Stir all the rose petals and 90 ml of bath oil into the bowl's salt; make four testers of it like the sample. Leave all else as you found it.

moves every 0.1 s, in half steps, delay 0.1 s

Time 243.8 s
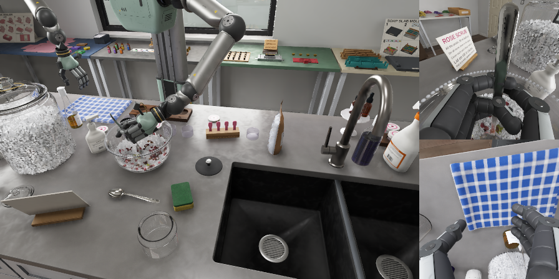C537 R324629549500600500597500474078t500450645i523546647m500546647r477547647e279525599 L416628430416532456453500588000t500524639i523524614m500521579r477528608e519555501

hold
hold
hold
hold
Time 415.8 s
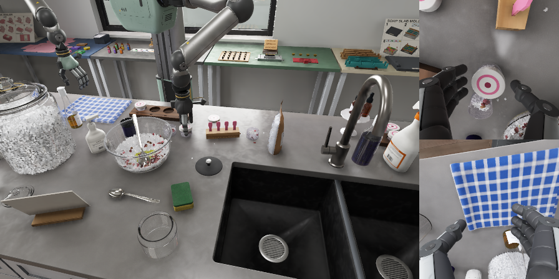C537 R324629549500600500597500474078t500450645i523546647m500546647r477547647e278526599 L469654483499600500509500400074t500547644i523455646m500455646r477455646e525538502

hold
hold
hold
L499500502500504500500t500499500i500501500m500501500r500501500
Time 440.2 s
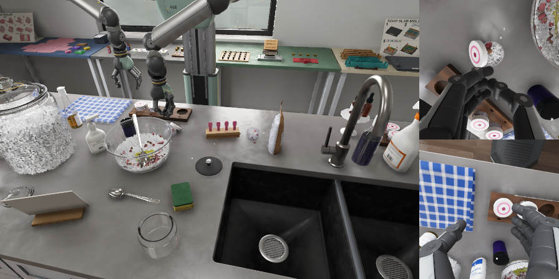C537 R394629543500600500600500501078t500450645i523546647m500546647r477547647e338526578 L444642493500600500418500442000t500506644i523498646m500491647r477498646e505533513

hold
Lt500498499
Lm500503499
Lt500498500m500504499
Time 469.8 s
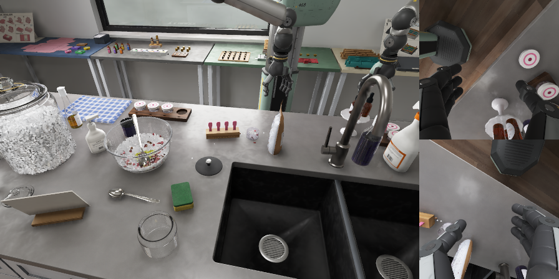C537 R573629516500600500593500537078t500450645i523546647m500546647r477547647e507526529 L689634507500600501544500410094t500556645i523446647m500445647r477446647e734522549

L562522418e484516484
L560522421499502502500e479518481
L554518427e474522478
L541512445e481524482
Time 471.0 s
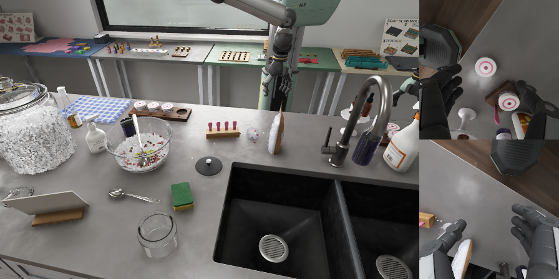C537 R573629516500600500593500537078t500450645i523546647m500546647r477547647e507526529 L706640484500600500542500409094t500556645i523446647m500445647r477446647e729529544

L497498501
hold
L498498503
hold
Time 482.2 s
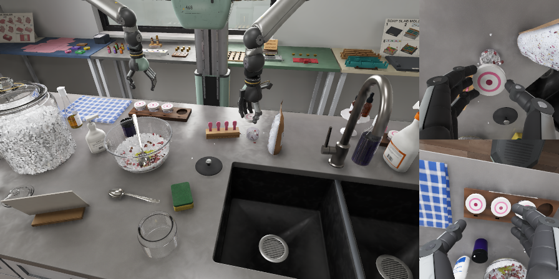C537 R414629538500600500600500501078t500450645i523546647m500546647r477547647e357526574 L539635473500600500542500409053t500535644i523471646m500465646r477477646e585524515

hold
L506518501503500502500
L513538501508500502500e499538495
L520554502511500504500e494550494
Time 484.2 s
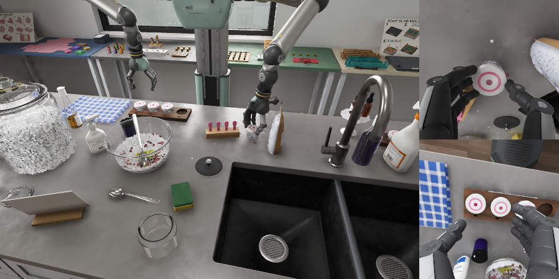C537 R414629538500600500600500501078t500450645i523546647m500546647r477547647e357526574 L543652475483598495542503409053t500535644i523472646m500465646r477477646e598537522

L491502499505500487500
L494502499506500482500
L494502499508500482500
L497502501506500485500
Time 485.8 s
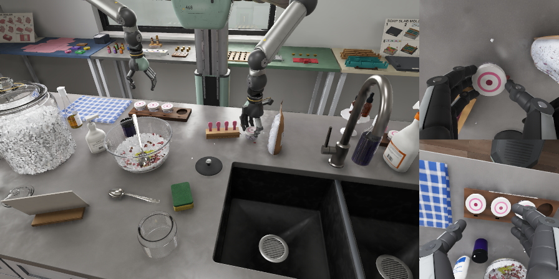C537 R414629538500600500600500501078t500450645i523546647m500546647r477547647e357526574 L542654475498600502542503410053t500535644i523471646m500465646r477477646e585538515

L501524503
L501526503i500518496m500518497r500516496
L501526503
hold
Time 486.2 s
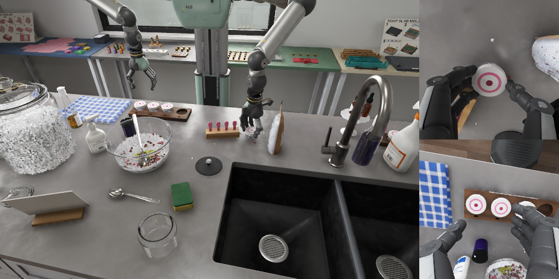C537 R414629539500600500600500501078t500450645i523546647m500546647r477547647e357526574 L542655475498600502543502410053t500536644i523472646m500465646r477477646e584538514

hold
hold
L502516504
L502506504
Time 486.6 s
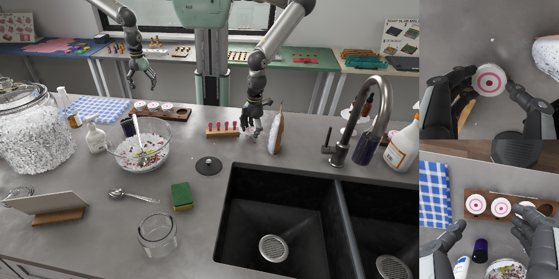C537 R414629539500600500600500501078t500450645i523546647m500546647r477547647e358526573 L542655475498600502542503410053t500536644i523472646m500465646r477477646e584538515

L503484502e503484502
L501456503e506468501
L493428508498504499500
L484414516498508499500
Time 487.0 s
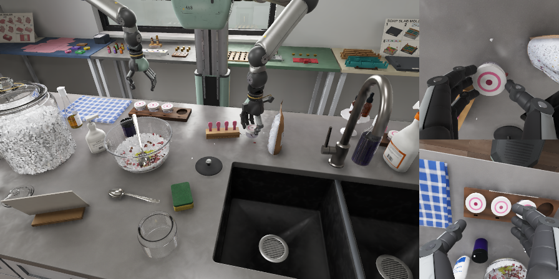C537 R414629537500600500600500501078t500450645i523546647m500546647r477547647e357526574 L541649474498600502542503409053t500535644i523471647m500465647r477477647e586535515

L465414528498518499500
L445420539500530500500
L432432546500536500500
L425446549500536500500e461466487
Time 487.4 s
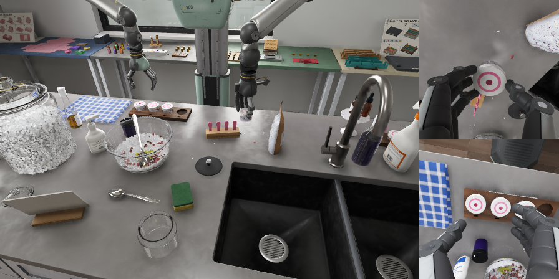C537 R414629538500600500600500501078t500450645i523546647m500546647r477547647e357526574 L530629483499600501523502403053t500535644i523471647m500465647r477477647e586523516

L420458553500536500500e452470483
L417474558500536500500e442480480
L411486561500536500500
L410496563500536500500
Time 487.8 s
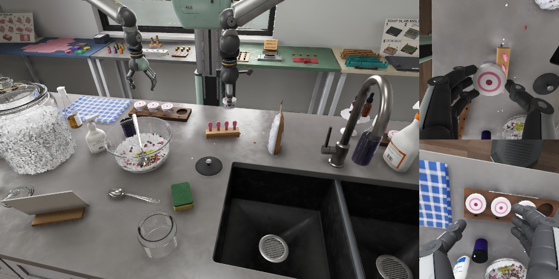C537 R414629538500600500600500501078t500450645i523546647m500546647r477547647e357526574 L511623494499600501495501400053t500535644i523471647m500465647r477477647e574518512

L407500564499536502500
L407498564499536502500
L409498565500536500500e406496487
L410500563500536500500e403496492
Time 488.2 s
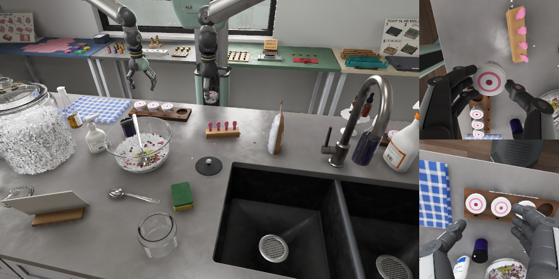C537 R414629538500600500600500501078t500450645i523546647m500546647r477547647e357526574 L491623508500600501468501405053t500535644i523471647m500465647r477477647e556518508

L411502561499536502500e404502497
L414508561501536503500e406508503
L418516557499536502500
L424524555500536500500
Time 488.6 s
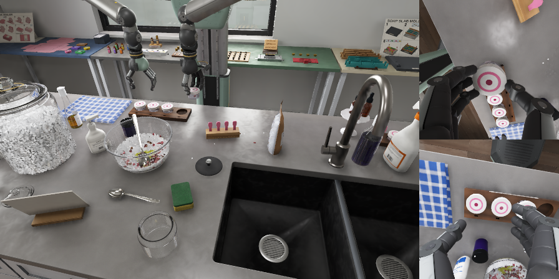C537 R414629538500600500600500501078t500450645i523546647m500546647r477547647e357526574 L471625521500600500443500418053t500535644i523471647m500465647r477477647e534519508

L431530550500536500500
L436534546499534502500
L455526534499526502500
L473516522499516502500
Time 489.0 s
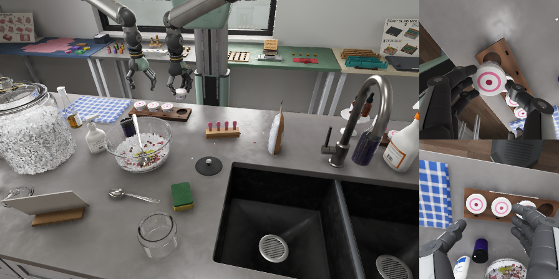C537 R413629538500600500600500501078t500450645i523546647m500546647r477547647e357526574 L457632530500600500425500434053t500535644i523471647m500465647r477477647e518524512

L489506510
hold
hold
Li500519495m500519496r500517494
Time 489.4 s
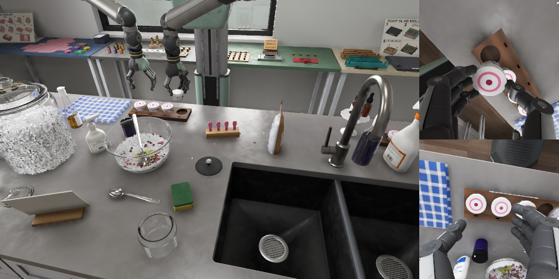C537 R414629538500600500600500501078t500450645i523546647m500546647r477547647e358526573 L455633531499600500423499436053t500535644i523471647m500465647r477477647e516525512

hold
hold
L503498502
L506500501
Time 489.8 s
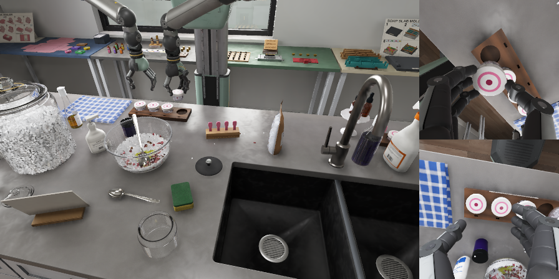C537 R414629538500600500600500501078t500450645i523546647m500546647r477547647e357526574 L455633531499600500423499436053t500535644i523471647m500465647r477477646e516525512

hold
hold
hold
hold
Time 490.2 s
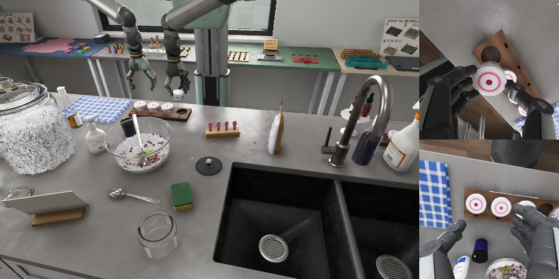C537 R414629538500600500600500501078t500450645i523546647m500546647r477547647e357526574 L456633531499600500423499436053t500535644i523471647m500465647r477477646e516525512

L503504499499500497500
L504514498500500493500
L506528494498500487500
L507538488496500484500
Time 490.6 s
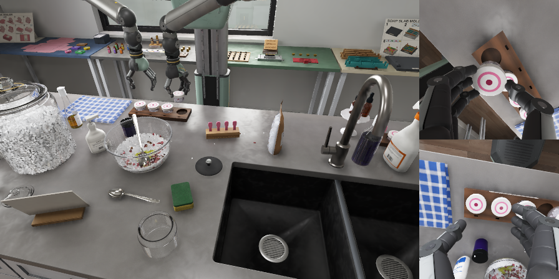C537 R414629538500600500600500501078t500450645i523546647m500546647r477547647e357526574 L456637530505600499423503436053t500535644i523471647m500465647r477477646e512527514

L506544485497500482500
L507546488497498482500
L506538494
L503530502499500497500
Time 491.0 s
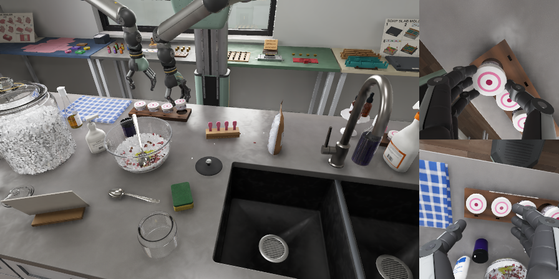C537 R414629538500600500600500501078t500450645i523546647m500546647r477547647e357526574 L457646527516599497425511435053t500535644i523471647m500465647r477477646e505532517

L500518507
L499510509
L500504504506500506500
L503508502511500509500
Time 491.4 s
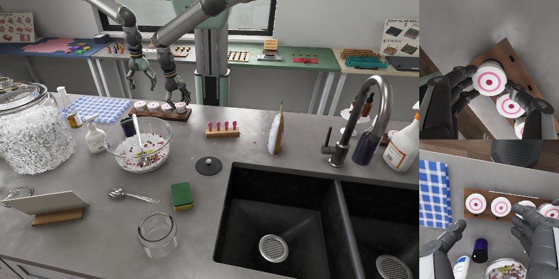C537 R414629538500600500600500501078t500450645i523546647m500546647r477547647e358526573 L457650528516599498425511435053t500535644i523471647m500465647r477477646e503535518

L507512500513500510500
L507516500511500509500
L505514499508500507500
L504508500504500505500
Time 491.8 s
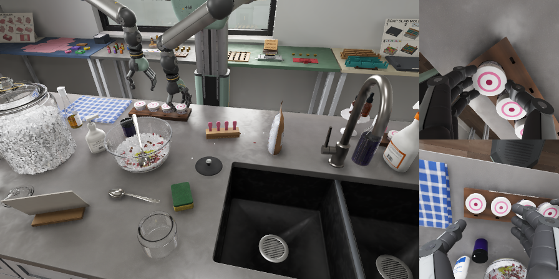C537 R414629538500600500600500501078t500450645i523546647m500546647r477547647e357526574 L458653527510599506424511436053t500535644i523471647m500465647r477477646e510538515

hold
hold
hold
hold
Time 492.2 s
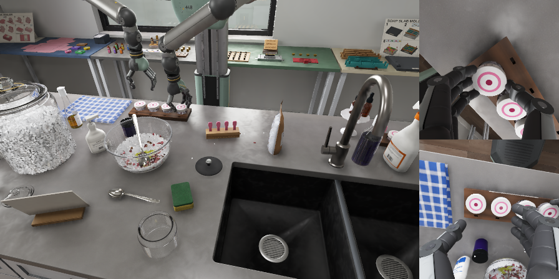C537 R414629538500600500600500501078t500450645i523546647m500546647r477547647e357526574 L458653527508599507424511436053t500535644i523471647m500465647r477477646e511538514

hold
L502502501t500480496i500512497m500512498r500510497
L502500501t500497500i500502500m500502500r500502500
Lt500501500i500499500m500499500r500499500
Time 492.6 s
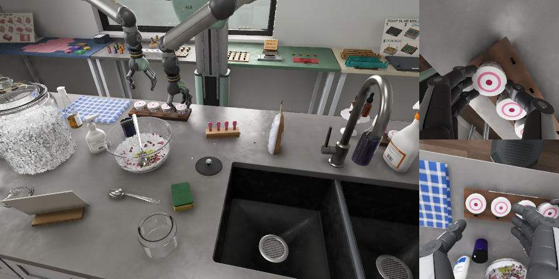C537 R414629538500600500600500501078t500450645i523546647m500546647r477547647e357526574 L458653527508599507424511436054t500536644i523471647m500464647r477476647e511538514

hold
Lt500501500i500499500m500499500
L503498499r500499500
L503490499t500504500i500497500m500497500r500497500
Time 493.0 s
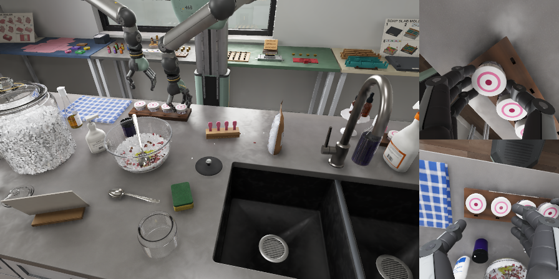C537 R414629538500600500600500501078t500450645i523546647m500546647r477547647e357526574 L458653527509599507424511436058t500538644i523468647m500462647r477475647e511538514

L503478499t500508500i500489500m500493500r500489500
L503462502t500512500i500485499m500490499r500481499e504472498
L503452502t500512501i500486500m500489500r500480500e505464496
L503460502m500493500r500486500e505470496
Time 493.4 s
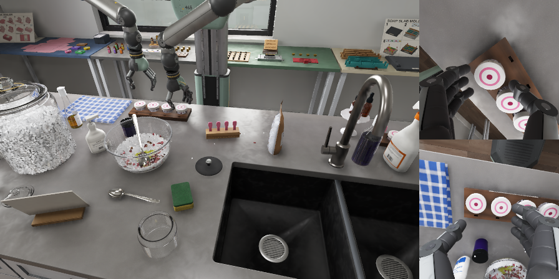C537 R414629538500600500600500501078t500450645i523546647m500546647r477547647e357526574 L458647527508599507424511436073t500546645i523458647m500455647r477462647e511535514

L503474502t500503500i500496500m500497500
L502486501m500501500
Lt500499500
Lt500499500
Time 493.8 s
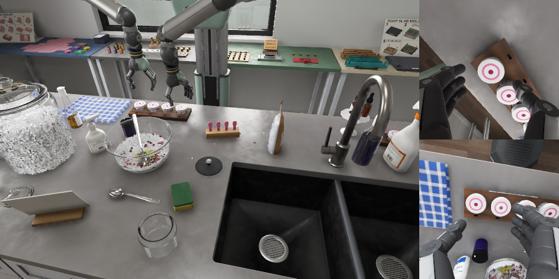C537 R414629538500600500600500501078t500450645i523546647m500546647r477547647e357526574 L458642527509599507424511436082t500550645i523452647m500451647r477452647e512530513

hold
L502498504
Lt500504501i500492500m500497501r500492500
Lt500512502i500478498m500488501r500478498
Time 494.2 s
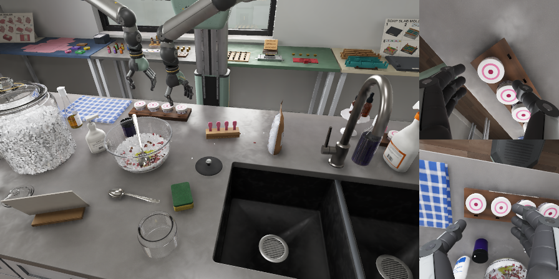C537 R414629538500600500600500501078t500450645i523546647m500546647r477547647e357526574 L458642527509599507424511436082t500550645i523450647m500451647r477451647e512530513

Lt500519501i500460492m500480500r500460492
Lt500518500i500462489m500479499r500462489
Lt500516498i500473488r500472488
Li500486491r500485491
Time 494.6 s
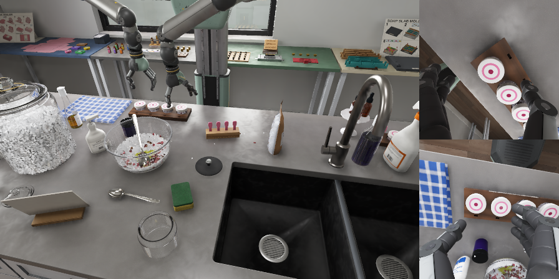C537 R414629538500600500600500501078t500450645i523546647m500546647r477547647e357526574 L458642527509599507424511436125t500570646i523408638m500428647r477408637e512530513

Li500489492r500490492
Lr500493494
L504498500t500498500m500502500
L511496490500494500500t500494500m500505500
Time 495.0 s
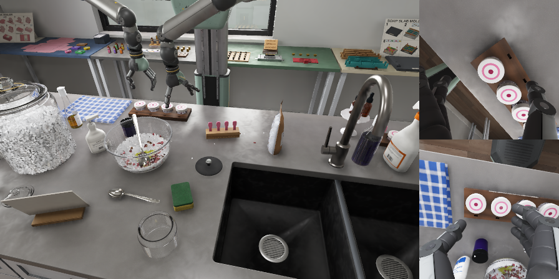C537 R414629538500600500600500501078t500450645i523546647m500546647r477547647e357526574 L458642527509599507424511436126t500575645i523398630m500427647r477398630e512530513

L520492477499486502500t500491500m500508500
L537486457496474502500t500490500m500510500
L552482435495464501500t500490500m500510500
L561480424495458501500t500491500m500510500
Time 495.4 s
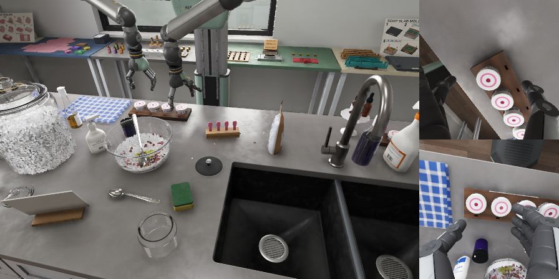C537 R414629538500600500600500501078t500450645i523546647m500546647r477547647e357526574 L463640519507600507434509426111t500565645i523397629m500437647r477397629e518529511

L564478422496456502500t500493500m500511500
L563478423496456502500t500495500m500511500
L562478422495456501500t500494500m500511500
L560476421493454500500t500493499m500511499
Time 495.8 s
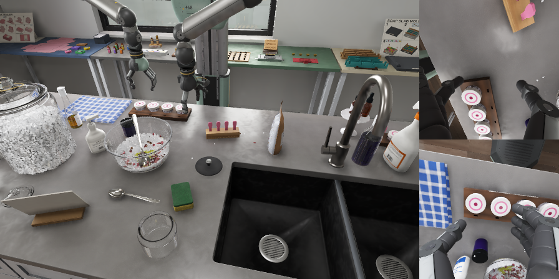C537 R414629538500600500600500501078t500450645i523546647m500546647r477547647e357526574 L478635500503600505465506406088t500557646i523397629m500451647r477397629e539526507

L561476420495454501500t500492499m500511499
L561478424495458501500t500492500m500511500
L555482433495462501500t500492500m500511500
L541486450495470501500t500491500m500511500e522492501
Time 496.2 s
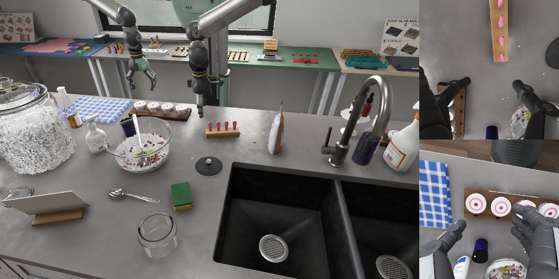C537 R414629538500600500600500501078t500450645i523546647m500546647r477547647e357526574 L491631483501600502498502400067t500548645i523397629m500464647r477397629e551525506

L524490470497482501500t500491500m500505500
L512494488t500491500m500505500
L504498500500498500500t500491500
L501498503t500489500
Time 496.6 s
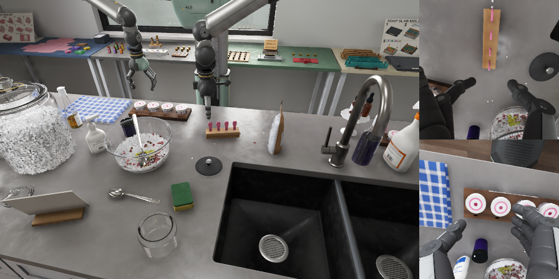C537 R414629538500600500600500501078t500450645i523546647m500546647r477547647e357526574 L494629478500600501506501400050t500539645i523397629m500471646r477397629e553524507

Lt500497499m500506499r500501501
Lt500487497i500502502m500521494r500504504
L503502502t500498500i500500499m500501500r500500501
L505516503t500496501m500499502r500499499
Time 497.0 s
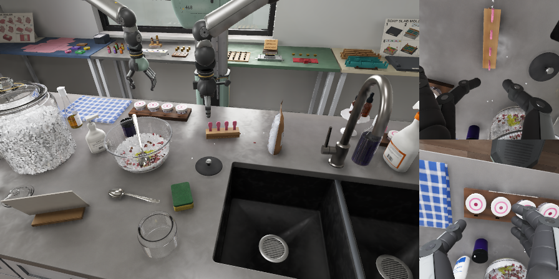C537 R414629538500600500600500501078t500450645i523546647m500546647r477547647e357526574 L494630478500600501506501400028t500529644i523398630m500483644r477399631e553524507

L504532505497498501500t500497501i500499499m500497503
L506550506497496501500m500503501
L508562507t500495500m500505500
L506554506500498500500t500495500m500505500
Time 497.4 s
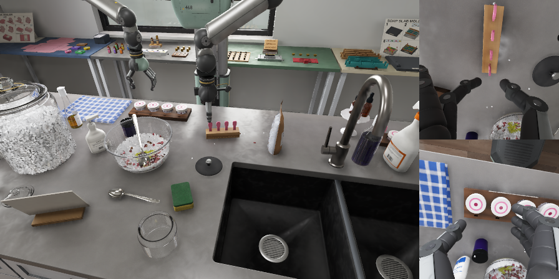C537 R414629538500600500600500501078t500450645i523546647m500546647r477547647e357526574 L495640479500600500508500400028t500527645i523399631m500481647r477400631e552531506

L501540503t500495500m500505500
L501526503t500495500m500505500
L502516504t500495500m500505500
L503506502t500495500m500505500
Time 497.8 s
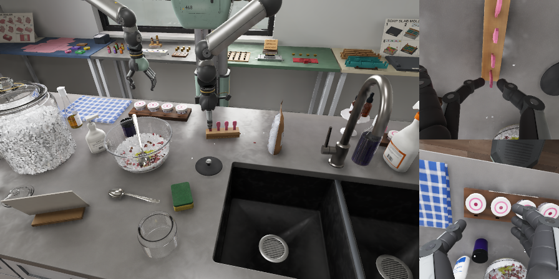C537 R414629538500600500600500501078t500450645i523546647m500546647r477547647e357526574 L495647479501600500509500400017t500521645i523399631m500486647r477400631e551535506

Lt500495500m500505500
Lt500495500m500505500
Lt500495500m500505500
Lt500495500m500505500
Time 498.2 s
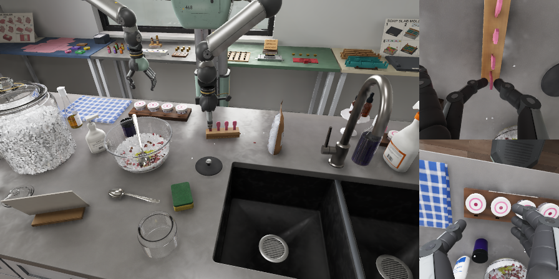C537 R414629538500600500600500501078t500450645i523546647m500546647r477547647e357526574 L495647479500600500509500400006t500516645i523399631m500492647r477400631e551535506

Lt500495500m500504500
Lt500495500
Lt500497499i500499499m500506497r500498498
Lt500495497i500502501m500512494r500501501
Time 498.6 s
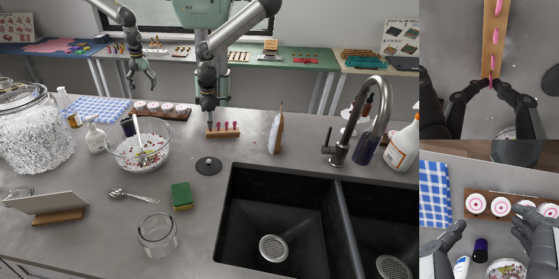C537 R414629538500600500600500501078t500450645i523546647m500546647r477547647e357526574 L495647479500600500509500400001t500512645i523399631m500494647r477400631e551535506

Lt500493496i500505504m500515492r500505504
Li500507505m500513493r500507506
Lt500492497i500505504m500513494r500507506
Li500503502r500507505
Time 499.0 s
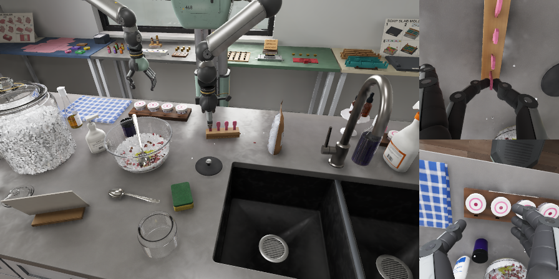C537 R414629538500600500600500501078t500450645i523546647m500546647r477547647e357526574 L495647479500600500509500400000t500512644i523409639m500496646r477406636e551535506

Li500501501
hold
L502492501i500502501
L502486501
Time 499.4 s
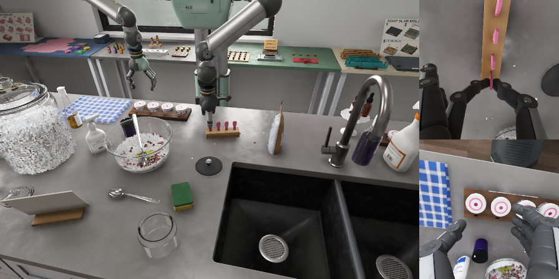C537 R414629538500600500600500501078t500450645i523546647m500546647r477547647e357526574 L495647479500600500509500400000t500512645i523411640m500496646r477414642e551535506

L502474501
L503462502i500503502
L503442502
L500428504
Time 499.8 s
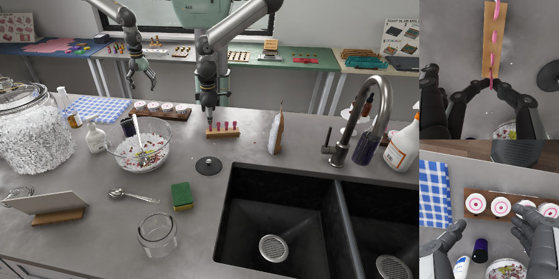C537 R414629538500600500600500501078t500450645i523546647m500546647r477547647e357526574 L495639479500600500509500400000t500512645i523414642m500496646r477414642e553530506

L494426510500502500500e498452503
L482432519500504500500i500500499r500497498
L461460540500508500500
L442490556500512500500i500501500
